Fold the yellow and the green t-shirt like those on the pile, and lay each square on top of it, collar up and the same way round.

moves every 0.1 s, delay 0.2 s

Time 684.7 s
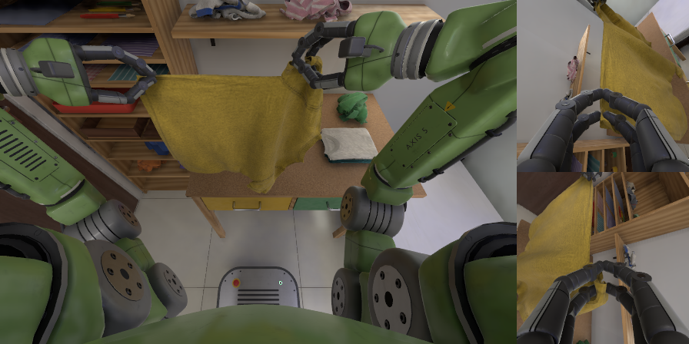C557 R521550343436538567500413550000t518496646i518505647m482508645r482491645e559602290 L444556343570539560500584445000t519504647i518495648m482491645r482507645e421601281 E500557

R505513504 L505499503500499500500
R505513504 L505499503500499500500
R506514503 L504499503500499501500
R506514503 L504500504500499501500
R506513503 L504500504
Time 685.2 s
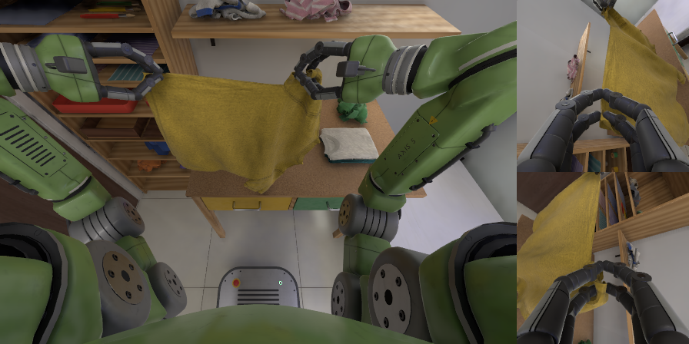C557 R523556346436538567500413550000t518496646i518505647m482508645r482491645e559608288 L446556346569539561500584446000t519504647i518495648m482491645r482507645e422601283 E500557

R504508502 L503499501
L501499499501499500500
hold
hold
hold
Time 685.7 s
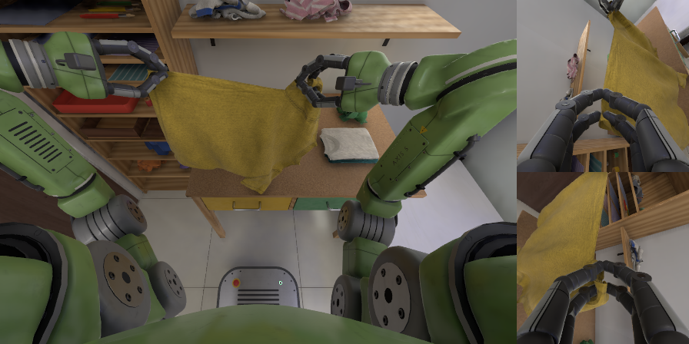C557 R525561347436538567500413550000t518496646i518505647m482508645r482491645e560611287 L447556347568539562500584446000t519504647i518495648m482491645r482507645e423601283 E500557

hold
hold
hold
hold
hold
hold
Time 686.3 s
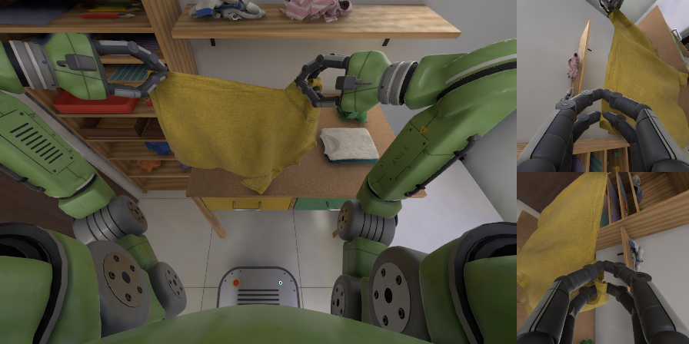C557 R525561347436538567500413550000t518496646i518505647m482508645r482491645e560611287 L447556347568539562500584446000t519504647i518495648m482491645r482507645e423601284 E500557

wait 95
R516499493 L516500493
R531499487 L531501487500499501500
R536498485 L536502485
R531499487 L531503486500499501500
R522499491 L522505490500499501500
R512500494 L513506494
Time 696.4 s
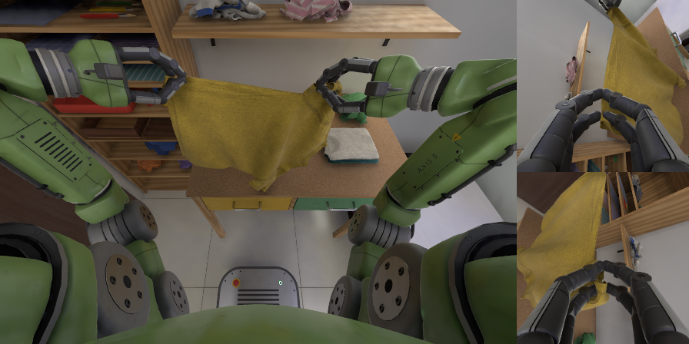C557 R537560343436538567500413550000t518496646i518505647m482508645r482491645e567610282 L460557342567540563500584446000t519504647i518495648m482491645r482507645e430605282 E500557

R503501498 L503509498
R496502500 L496512500499500500500
R489503501 L489516502
R485505502 L485520503
R482507504 L481523504
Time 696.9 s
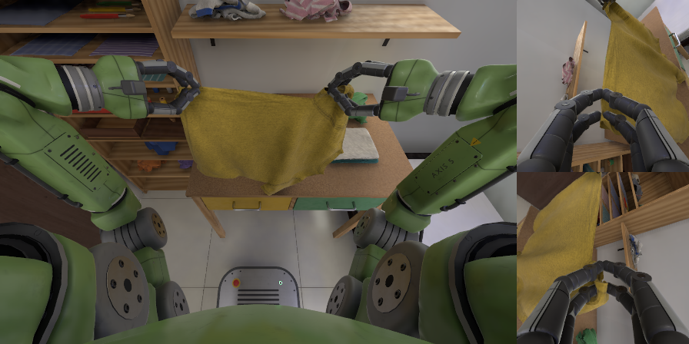C557 R539562342436538567500413550000t518496646i518505647m482508645r482491645e567611280 L462563342566541563500584446000t519504647i518495648m482491645r482507645e433609279 E500557

R480507505 L480523504
R479508505 L480523505
R480508505 L481521505
R482507506 L482520507
R483507509 L483519509
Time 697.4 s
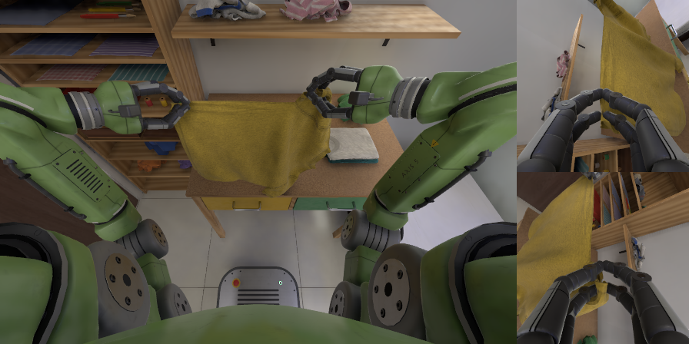C557 R529566345436538567500413550000t518496646i518505647m482508645r482491645e561615282 L452575345566540563500584446000t519504647i518495648m482491645r482507645e431617275 E500557

R484507512 L484518513
R485508514 L486516515
R487508516 L488515516
R489508516 L490514516
R492508518 L492512518
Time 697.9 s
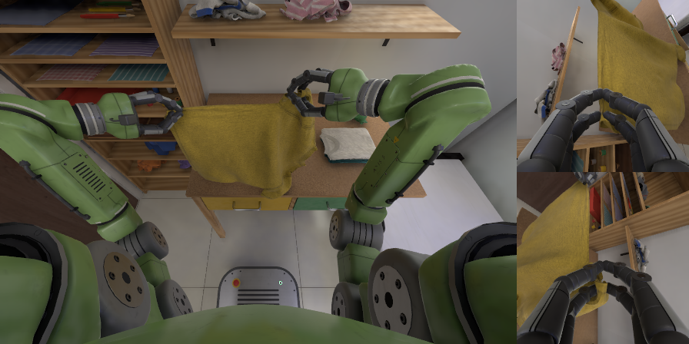C557 R520570352436538566500413550000t518496646i518505647m482508645r482491645e555618285 L444584352566541563500584446000t519504647i518495648m482491645r482507645e430620275 E500557

R495507520 L494509520
R496507522 L496508523
R498508524 L498509524
R499508525 L499509525
R500508525 L499508525
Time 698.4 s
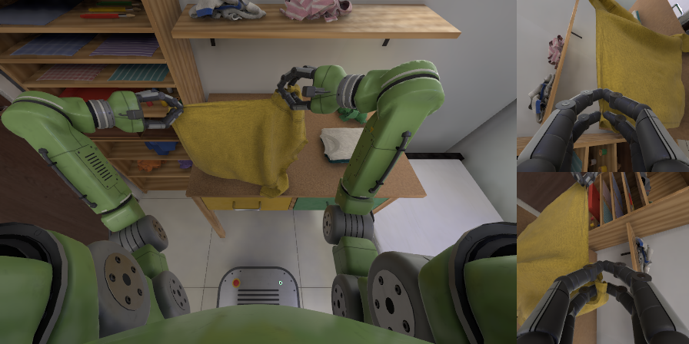C557 R517575364436539566500413550000t518496646i518505647m482508645r482491645e553620289 L441590364566541563500584445000t519504647i518495648m482491645r482507645e428621281 E500557

R500509523 L499508523
R499510522 L499510522
R499511521 L499511521
R500511521 L499512521
R501512521 L499513521
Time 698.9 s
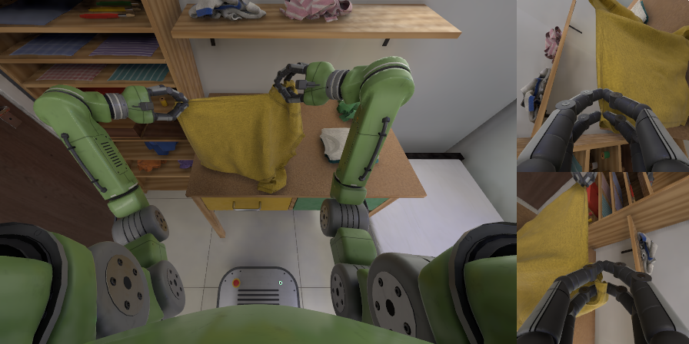C557 R516581378436539566500414550000t518496646i518505647m482508645r482491645e553620294 L440596378566541563500584445000t519504647i518495648m482491645r482507645e427620287 E500557

R501513521 L500513521
R501513521 L501513521
R501514520 L501513521
R502514520 L501515520
R502514518 L502514518
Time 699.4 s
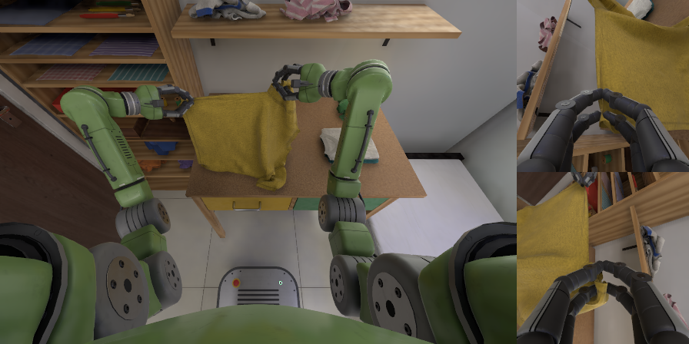C557 R516588390436538566500413550000t518496646i518505647m482508645r482491645e552621297 L440604390566541563500584445000t519504647i518495648m482491645r482507645e427620292 E500557

R502509511 L501508511
L501502503
hold
hold
hold
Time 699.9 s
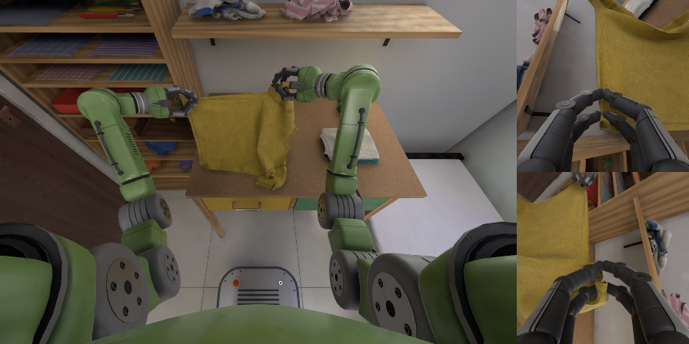C557 R516592394436538567500413550000t518496646i518505647m482508645r482491645e552622298 L440608394566541563500584446000t519504647i518495648m482491645r482507645e428620294 E500557

hold
R501499500 L500499500
R501499500 L500499500
hold
hold
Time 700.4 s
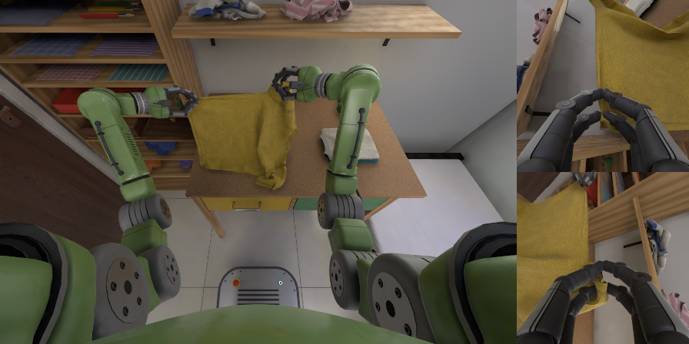C557 R516592395436538567500413550000t518496646i518505647m482508645r482491645e552622298 L440607394566541563500584446000t519504647i518495648m482491645r482507645e428620294 E500557

hold
hold
hold
hold
hold
hold
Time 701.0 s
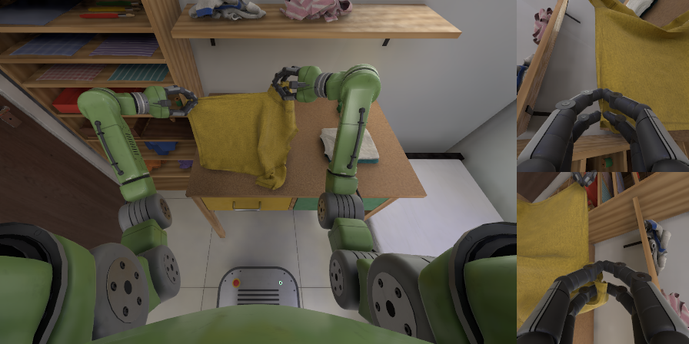C557 R516592395436538567500413550000t518496646i518505647m482508645r482491645e552622298 L440607394566541563500584446000t519504647i518495648m482491645r482507645e427620294 E500557

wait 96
R501499498 L500499498
R501499497 L500499496 B502500500
R501499495 L501499495 B504500500
R501500493 L501499494 B506500500
R501500493 L500499493 B507500500
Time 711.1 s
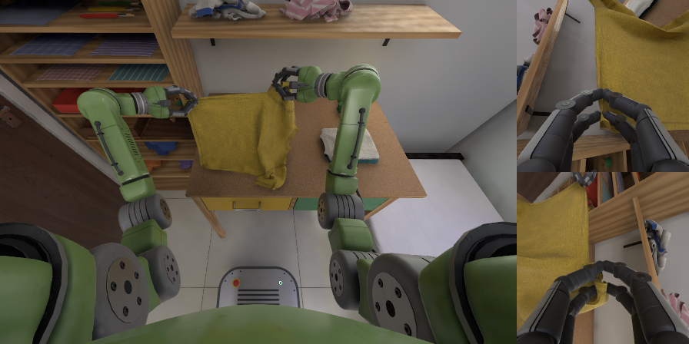C557 R516591394436538567500413550000t518496646i518505647m482508645r482491645e552622298 L440607394566541563500584446000t519504647i518495648m482491645r482507645e428621294 E500557

R500500491 L500499491 B509500500
R500499489 L500500489 B510500500
R500499487 L500499487 B511500500
R501499486 L500499486 B512500500
R501499485 L501499485 B514500500
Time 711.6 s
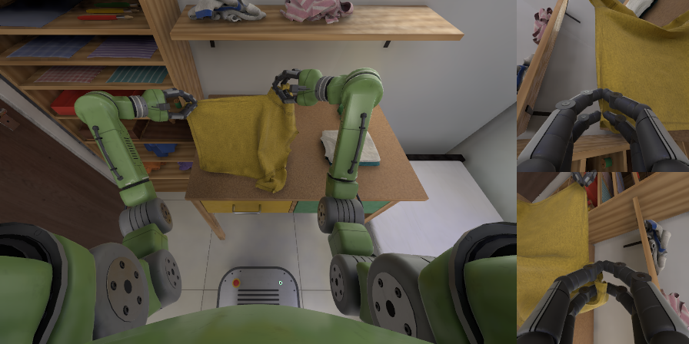C557 R516592390436538567500413550000t518496646i518505647m482508645r482491645e552624295 L440607390566541563500584446000t519504647i518495648m482491645r482507645e428622291 E500557

R501500485 L501499485 B515500500
R500500484 L501499484 B516500500
R500499484 L500500484 B516499500
R501499483 L500499483 B516499500
R501499482 L501499482 B517500500
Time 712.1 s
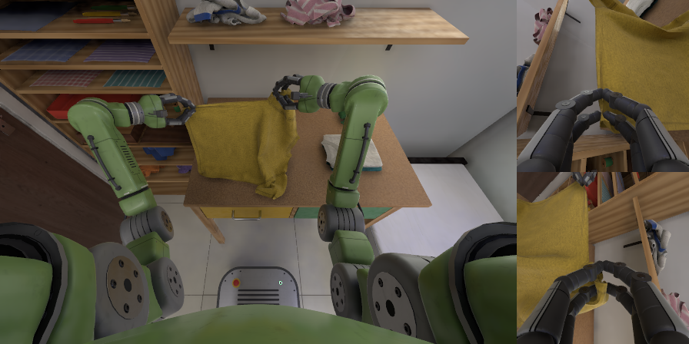C557 R516592382436538567500413550000t518496646i518505647m482508645r482491645e552626290 L440607382566541563500584446000t519504647i518495648m482491645r482507645e430625286 E500557

R501499481 L501499482 B517500500
R500500482 L500500482 B517500500
R500499483 L500500483 B516500500
R500499483 L500499483 B516500500
R500499484 L500499484 B516500500
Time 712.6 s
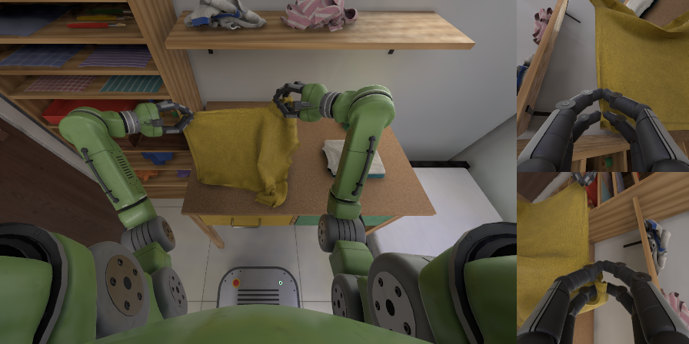C557 R516592373436538567500413550000t518496646i518505647m482508645r482491645e552628283 L440607372566541563500584446000t519504647i518495648m482491645r482507645e431627279 E500557

R501499484 L500499484 B515500500
R501499485 L501499485 B514500500
R500500486 L501499486 B513500500
R500499487 L500499487 B512500500
R500499489 L500499489 B511500500
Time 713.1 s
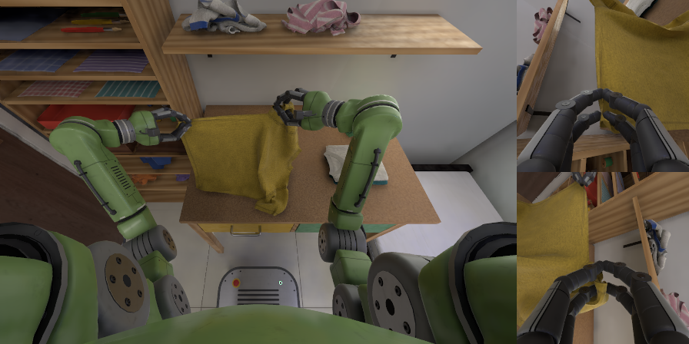C557 R516592366436538567500413550000t518496646i518505647m482508645r482491645e552630279 L440607365566541563500584446000t519504647i518495648m482491645r482507645e433629275 E500557

R501499490 L500499490 B509500501
R501500491 L501500492 B508500500
R501500493 L500500493 B506500500
R501499494 L500498494 B504500500
B502500500
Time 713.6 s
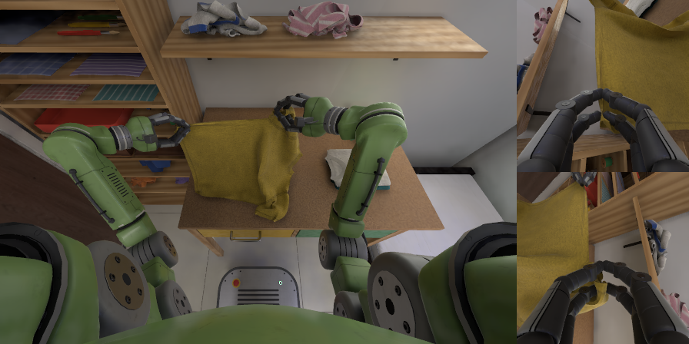C557 R516592361436538567500413550000t518496646i518505647m482508645r482491645e551631275 L440608361566541563500584446000t519504647i518495648m482492645r482507645e434629271 E500557

hold
hold
hold
hold
hold
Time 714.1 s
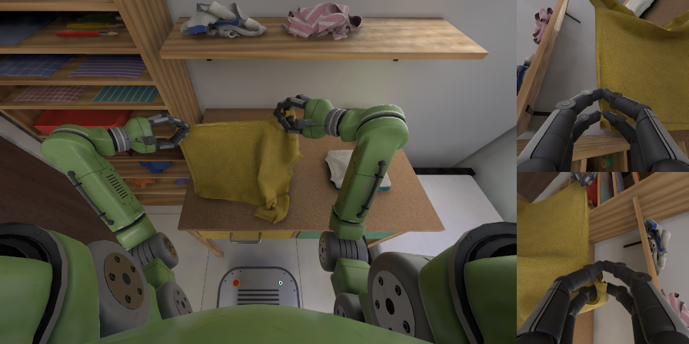C557 R516592360436538567500413550000t518496646i518505647m482508645r482491645e551631275 L440607360566541563500584446000t519504647i518495648m482492645r482507645e434629271 E500557

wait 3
R501500500 L501500500
R501505505 L501506506500497502500
R501511512499500500500 L502512512500495504500
R501514515 L503515515500494504500
R501514516499500500500 L503515516500493504500
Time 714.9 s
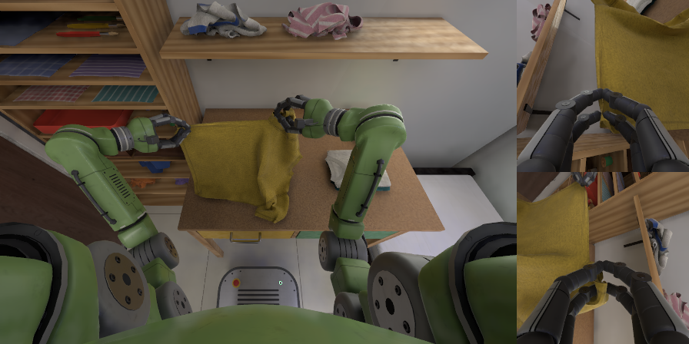C557 R516595364436539566500414551000t518496646i518505647m482508645r482491645e551631276 L440611364562543566500584445000t519504647i518495648m482492645r482507645e435630271 E500557

R501515515499500500500 L502516516500493505500
R501514515499500500500 L502515515500493505500
R501514514 L502515515500493505500
R501515514499500500500 L503516515500493505500
R501515515 L503516515500493504500
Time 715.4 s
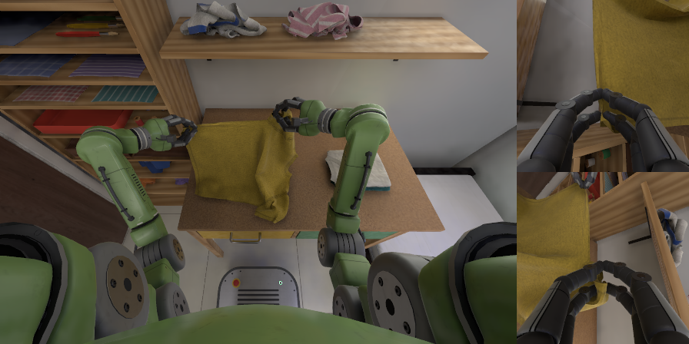C557 R516602372436540565500415552000t518496646i518505647m482508645r482491645e551633278 L441619372551548572500583445000t519504647i518495648m482492645r482507645e438634271 E500557

R501515515499500500500 L502516514500493504500
R501515514499501500500 L502516514500493505500
R501515514499501500500 L503516515499493505500
R501515514498501500500 L503517515499493504500
R501516514498501499500 L502516515499494504500
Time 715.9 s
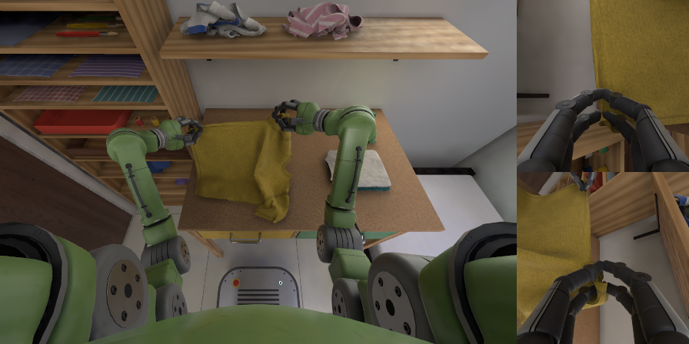C557 R517611380436542564500416554000t518496646i518505647m482508645r482491645e551634280 L442628381538552576500583444000t519504647i518495648m482492645r482507645e441636271 E500557

R501516514498501499500 L502517515499494504500
R501516514498502499500 L502516515499494504500
R501516514497502499500 L502517514499494505500
R501516514497501499500 L502516514499494505500
R501516513498501499500 L503518513498494504500
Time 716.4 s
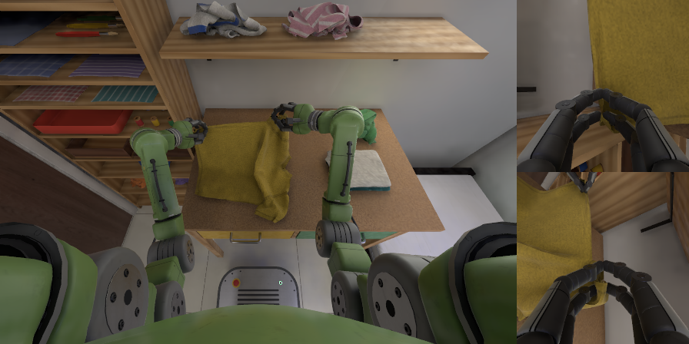C557 R517620388438546563500419558000t518496646i518505647m482508645r482491645e551633284 L442637390526556579499581442000t519504647i518495648m482492645r482507645e443637274 E500557

R501517513498502499500 L502518513498493504500
R501517512498502499500 L501518512499494504500
R500517511497502499500 L501518512499495504500
R500519511496502499500 L501521512498496503500
R500520512495502499500 L501523511497497502500
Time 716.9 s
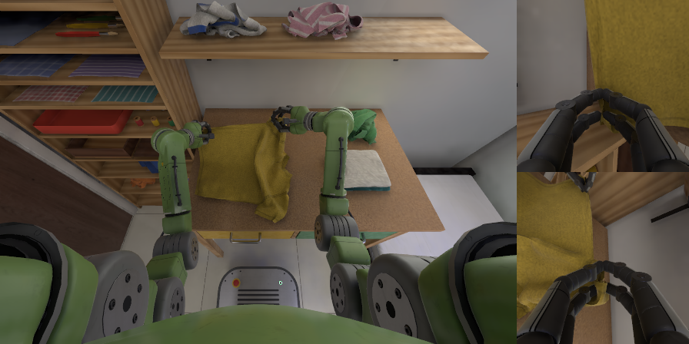C557 R517629396440550562500422562000t518496646i518505647m482508645r482491645e551633287 L443648397513560579500579439000t519504647i518495648m482492645r482507645e445638276 E500557

R500519511495502498500 L501522510496498502500
R500518508495502498500 L500519508496498502500
R500511503 L500511504
R500502500499501499500 L500503500
hold
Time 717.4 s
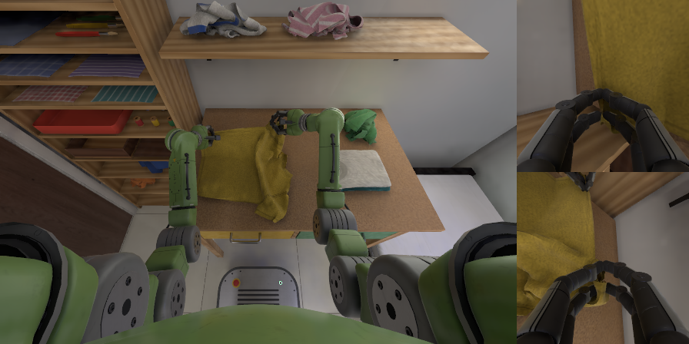C557 R517639401443556559500427569000t518496646i518505647m482508645r482491646e550632291 L443658402508565575500576435000t519504647i518495648m482492645r482507645e446637280 E500557

hold
hold
hold
hold
hold
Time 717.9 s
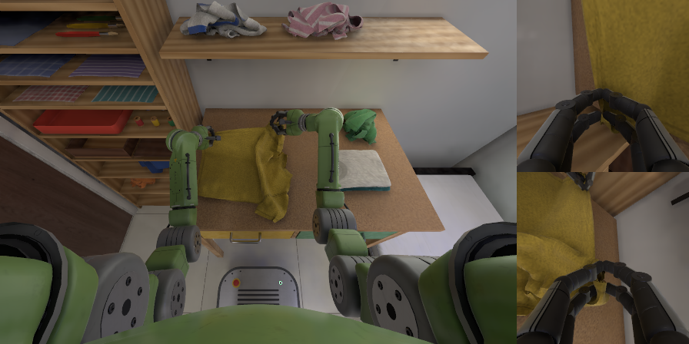C557 R517639401443557560500427569000t518496646i518505647m482508645r482491646e550631291 L443658402508565575500576435000t519504647i518495648m482492645r482507645e446637280 E500557

hold
R501505506501501499500 L500502504
R501511514502503498500 L501505509500499501500
R501514517503504497500 L501507511
R501513517503504497500 L501506511500499501500
R501513516503504497500 L501507510500498501500
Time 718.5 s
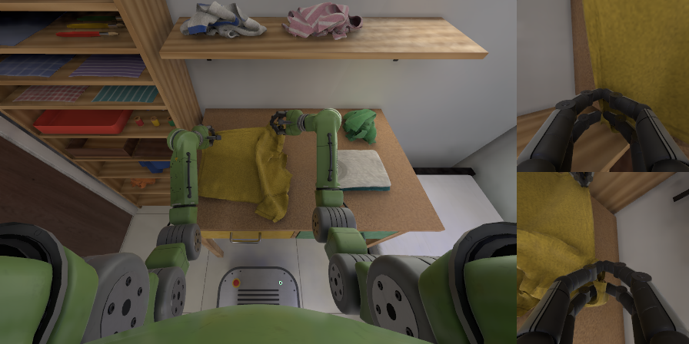C557 R517642405446557562500426568000t518496646i518505647m482508645r482491646e549631293 L443660405507565575500576435000t519504647i518495648m482492645r482507645e446637283 E500557

R501512515503504497500 L501506509500498501500
R500513514504504496500 L500505509500499501500
R500514515503504496500 L501506508500499501500
R500514515503504497500 L501506508500499501500
R501515515502504498500 L501506507499499501500
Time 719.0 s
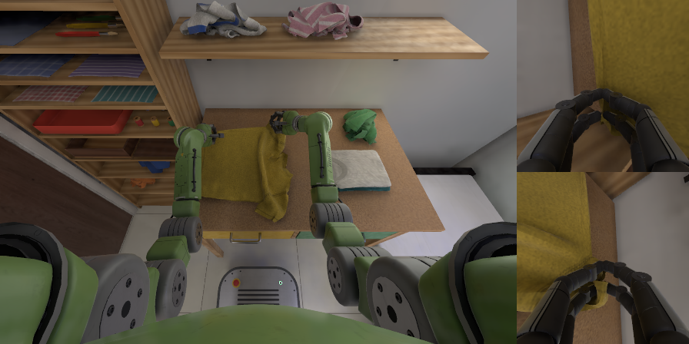C557 R517650414453556568500423564000t518496646i518505647m482508645r482491646e548631296 L443664410505566575500575434000t519504647i518495648m482492645r482507645e447635288 E500557

R501515514501503498500 L500505507499499501500
R501514514501503498500 L501506507
R500515513501503498500 L501505507499500500500
R500516513500503498500 L500505506498500500500
R501515513500503498500 L500505505
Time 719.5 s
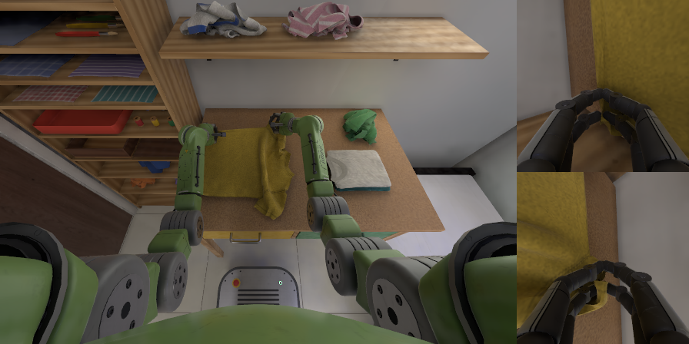C557 R518658422459557572500422562000t518496646i518505647m482508645r482491646e546629301 L444668415503567574500574433000t519504647i518495648m482492645r482507645e447633292 E500557

R501515513500502497500 L500505505499500501500
R500516512500502497500 L501504505499500501500
R500515511501503498500 L501504504498499500500
R500510506
L500500499
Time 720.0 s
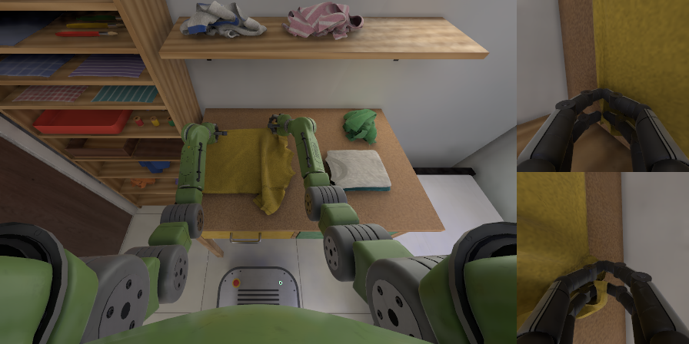C557 R518667430464558573500422562000t518496646i518505647m482508645r482491646e545624307 L444671418502569572500572431000t519504647i518495648m482492645r482507645e447631296 E500557

R501498499
hold
hold
hold
hold
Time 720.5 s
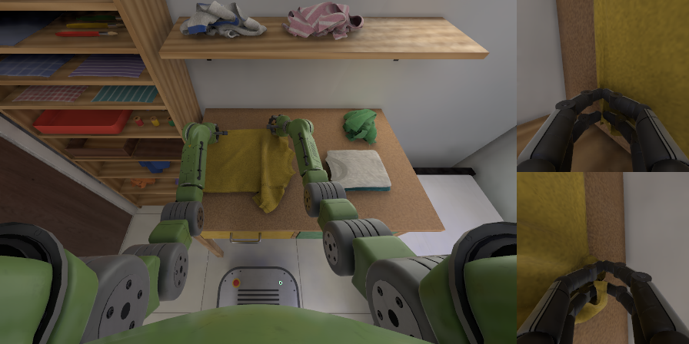C557 R518669431466558574500421562000t518496646i518505647m482508645r482491646e544624308 L444671418502570572500572430000t519504647i518495648m482492645r482507645e447631296 E500557

hold
Rt500523486i500466477m500471482r500530481
Rt500510493i500482489m500484492r500518491
Rt500495499i500501497m500500499r500501499 L500499499
Rt500490500i500508500m500506502r500495501
Rm500507502r500495501
Rt500495501i500507501m500506502r500495501
Rm500502500
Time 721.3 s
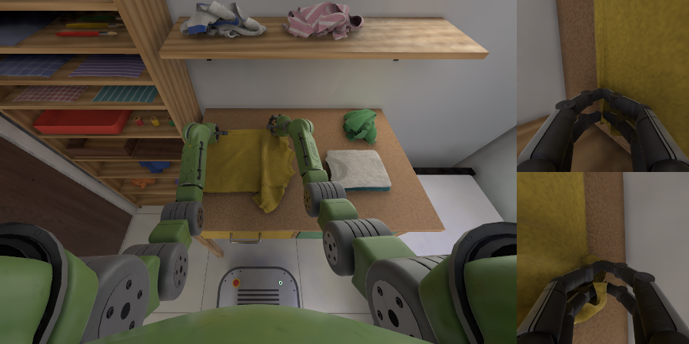C557 R518669431466558574500421562004t518489646i518509646m482511646r482488646e545624308 L444671418502570572500572430000t519504647i518495648m482492645r482507645e447631296 E500557

hold
Rt500495500i500506500m500505500r500494500
Rt500494500i500506500r500492500
Rr500492500
hold
